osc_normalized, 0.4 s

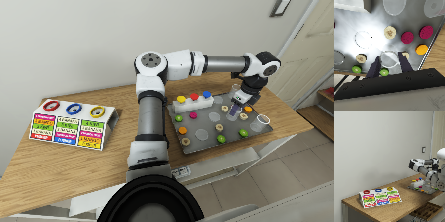R 542 -428 61, 1 -1 -100, 36 -93 1, 47. Base. Head -15 49. Camera 245 -20 505, 63 -17 -75, -26 -97 0

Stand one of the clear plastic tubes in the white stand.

[0.103, 0.332, 0.178, 0.000, 0.000, 0.000, 0.22, 0.000, 0.000, 0.000, 0.000, 0.000]
